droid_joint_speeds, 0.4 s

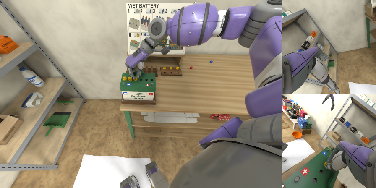R joints 119 59 -112 102 121 -50 -50, 461 -181 1024, 0 0 -100, 21 98 -1, 0, tips 14 40 124, 16 55 125, 6 45 63, -10 43 55. L joints 3 54 49 134 69 -98 14, 330 398 1095, 0 0 -100, -100 0 0, 96, tips 15 12 123, 21 -106 124, 4 -106 125, -13 -107 122. Torso joints 488. Base. Head -27 53. Camera 120 -34 1371, 53 -28 -80, -46 -89 0

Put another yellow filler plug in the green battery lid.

[0.37, 0.12, -0.44, 0.60, -1.51, 0.47, 2.51, 1.00, 0.000, 0.000, 0.000, 0.000, 0.000, 0.000, 0.000, 0.000, 0.000, 0.000, 0.000, 0.000, -0.01, -0.01, -0.01, 0.00, -0.01, 0.00, 0.00, 0.00, 0.000, 0.000, 0.000, 0.000, 0.000, 0.000, 0.000, 0.000, 0.000, 0.000, 0.000, 0.000, 0.003, 0.000, 0.000, 0.000, 0.00, 0.00]
